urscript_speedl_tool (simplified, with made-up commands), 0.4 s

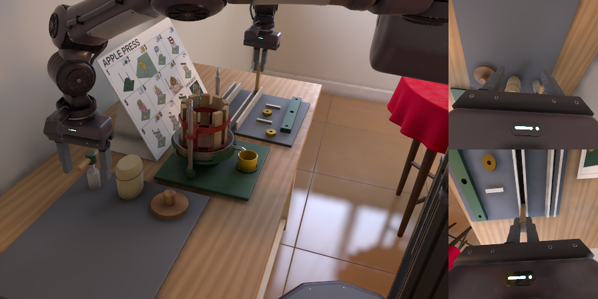R 145 540 1342, 0 100 -1, -94 0 34, 11. L -250 510 684, 0 100 0, -97 0 24, 74. Base. Camera 663, 3 55 84, 100 -5 0

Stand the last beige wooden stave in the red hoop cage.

right: speedl(in_tool([0.086, -0.021, -0.137, 0.01, -0.02, 0.22]), a=5)
right: rq_move(236)
left: speedl(in_tool([0.000, 0.000, 0.000, 0.00, 0.00, 0.00]), a=5)
left: rq_move(84)
set_base([0.000, 0.000, 0.000])
